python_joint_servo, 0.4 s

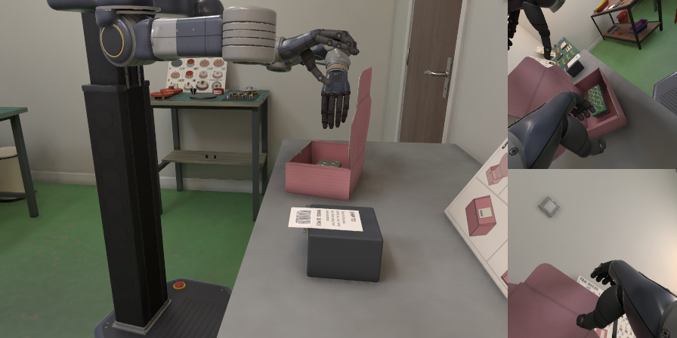R joints 13 91 -96 119 1 -112 96, 502 -22 1093, 78 -8 -62, 61 -6 79, 75, tips 15 2 124, 21 92 126, 4 92 125, -13 92 121, -27 93 108. L joints 52 78 -82 91 108 -73 -53, 465 140 930, 2 -3 -100, -5 100 -3, 53, tips 15 -12 125, 21 -82 126, 4 -78 126, -12 -79 122, -27 -80 109. Torso joints 534. Base. Camera 587 -973 1158, -28 91 -32, 96 29 -1
right.servo_j([0.224, 1.584, -1.673, 2.075, 0.017, -1.948, 1.681])
right.gripper.move(0.075)
right.move_thumb(0.015, 0.002, 0.124)
right.move_index(0.021, 0.092, 0.126)
right.move_middle(0.004, 0.092, 0.125)
right.move_ring(-0.013, 0.092, 0.121)
right.move_little(-0.027, 0.093, 0.108)
left.servo_j([0.914, 1.357, -1.428, 1.589, 1.879, -1.271, -0.929])
left.gripper.move(0.053)
left.move_thumb(0.015, -0.012, 0.125)
left.move_index(0.021, -0.082, 0.126)
left.move_middle(0.004, -0.078, 0.126)
left.move_ring(-0.012, -0.079, 0.122)
left.move_little(-0.027, -0.080, 0.109)
torso.move(0.534)
base.move(0.000, 0.000, 0.000)

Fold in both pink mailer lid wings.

right.servo_j([0.223, 1.584, -1.671, 2.075, 0.019, -1.949, 1.681])
right.move_little(-0.028, 0.094, 0.108)
left.servo_j([0.785, 1.356, -1.431, 1.454, 1.902, -1.344, -1.073])
left.gripper.move(0.039)
left.move_thumb(0.015, -0.019, 0.125)
left.move_index(0.021, -0.073, 0.126)
left.move_middle(0.004, -0.071, 0.126)
left.move_ring(-0.012, -0.072, 0.122)
left.move_little(-0.027, -0.074, 0.109)
